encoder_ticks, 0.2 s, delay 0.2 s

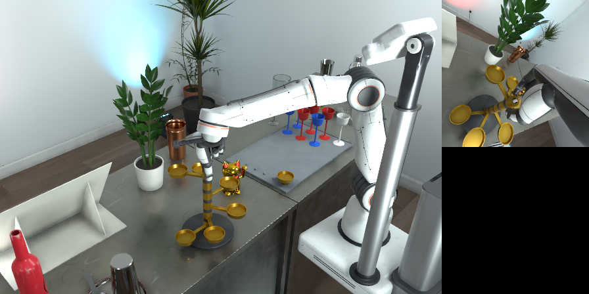R joints -57 9 99 -66 89 65, 458 358 268, -3 -10 -99, 91 -41 2, 26, tips 21 34 177, 22 100 178, 9 61 104, -15 58 93, -31 56 82. Torso joints 585. Base. Camera -532 1072 1115, 67 -52 -53, -61 -79 0
1403,2155,3169,1295,3064,2784,26,21,34,177,22,100,178,9,61,104,-15,58,93,-31,56,82,585,0,0,2048

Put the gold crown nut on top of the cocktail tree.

1405,2123,3189,1294,3069,2772,26,21,34,177,22,100,179,9,62,105,-15,58,93,-30,56,84,585,0,0,2048
